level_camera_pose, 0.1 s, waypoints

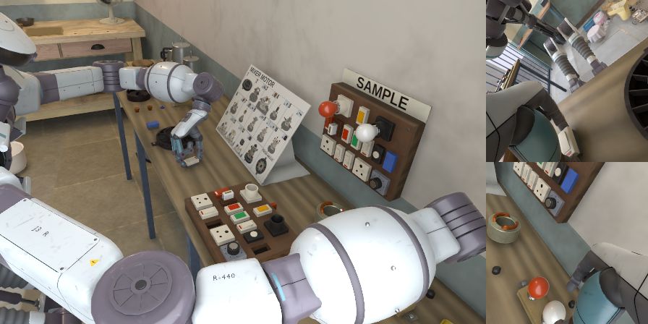R 373 571 496, 0 100 1, 56 -1 83, 32, tips 21 21 153, 21 94 155, 9 54 93. L -157 659 1035, 20 96 -22, 76 -1 65, 27, tips 21 -25 153, 22 -89 155, 9 -55 92. Camera 686, 2 54 84, 100 -4 0
R593643374500600501556499583032t500500500i500500500m500500500 L461665509520596478576499565027t500500500i500500500m500500500

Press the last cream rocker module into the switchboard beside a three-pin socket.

Rm500500499 L461664509519596478575500566011t501487498i502513497m500501497
